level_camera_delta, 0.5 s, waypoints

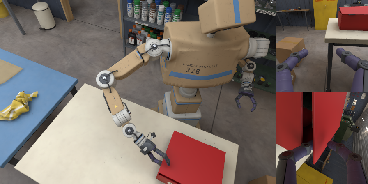R 136 887 231, 73 39 -56, 43 -90 -6, 22, tips 0 -20 146, 0 19 147. L 682 951 583, -29 17 -94, -96 -1 29, 58, tips 0 38 146, 0 -37 147. Base. Camera 1025, 1 80 60, 100 -1 0

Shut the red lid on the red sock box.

R488507504505500501498t500502499i500500500 L500500500500500500501t500501500i500499500 B500500500
